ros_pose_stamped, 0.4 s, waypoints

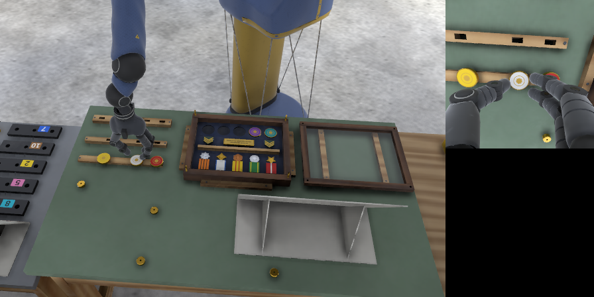R 349 -978 60, 0 0 -100, 65 76 0, 33, tips 0 -28 176, 15 27 178, -15 27 178. Base. Camera 1185 -1227 1094, -51 38 -78, 59 81 1
pose: {position: {x: 0.3490, y: -0.9778, z: 0.0604}, orientation: {x: -0.344, y: -0.939, z: -0.002, w: 0.000}}
gripper: {position: 0.0328}
thumb: {thumb_x: 0.0000, thumb_y: -0.0284, thumb_z: 0.1764}
index: {index_x: 0.0152, index_y: 0.0268, index_z: 0.1780}
middle: {middle_x: -0.0152, middle_y: 0.0270, middle_z: 0.1782}
base: {forward: 0.0000, left: 0.0000, turn_left: 0.000}

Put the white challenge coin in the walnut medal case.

pose: {position: {x: 0.3523, y: -0.9805, z: 0.0385}, orientation: {x: -0.343, y: -0.939, z: -0.002, w: 0.001}}
gripper: {position: 0.0330}
thumb: {thumb_x: 0.0000, thumb_y: -0.0288, thumb_z: 0.1763}
index: {index_x: 0.0152, index_y: 0.0272, index_z: 0.1779}
middle: {middle_x: -0.0152, middle_y: 0.0274, middle_z: 0.1782}
base: {forward: 0.0001, left: 0.0000, turn_left: 0.000}
